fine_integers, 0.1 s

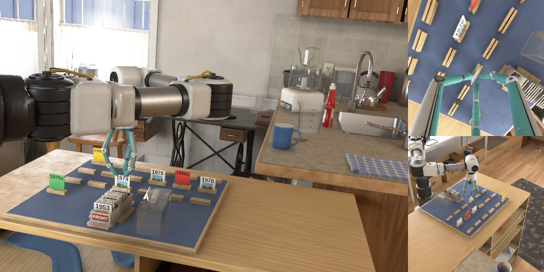R 414 -521 75, 0 0 -100, -70 71 0, 19, tips 0 -15 200, 14 8 199, -14 8 199. Base. Camera -772 -22 561, 80 -54 -27, -54 -84 8
41416,-52095,7480,11940,-29025,-7,1871,0,-1502,19967,1378,777,19938,-1432,805,19903,0,0,0

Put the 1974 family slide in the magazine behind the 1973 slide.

41345,-52095,6475,11834,-29131,33,1079,0,-1002,19967,971,572,19938,-1183,646,19904,-6,1,-1
